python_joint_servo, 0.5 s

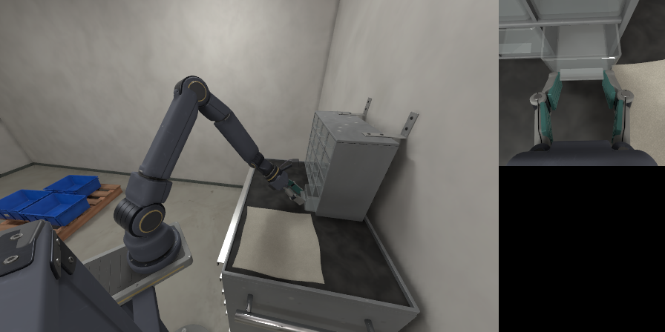R joints -25 35 -22 115 86 -27 140, 612 -80 1003, 55 -55 -63, -70 -71 0, 55. Camera 161 -386 1432, 49 71 -50, 82 -57 0
arm.servo_j([-0.433, 0.613, -0.389, 2.013, 1.507, -0.471, 2.451])
arm.gripper.move(0.055)

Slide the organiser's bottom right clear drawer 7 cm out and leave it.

arm.servo_j([-0.483, 0.577, -0.371, 2.077, 1.519, -0.517, 2.484])
arm.gripper.move(0.046)
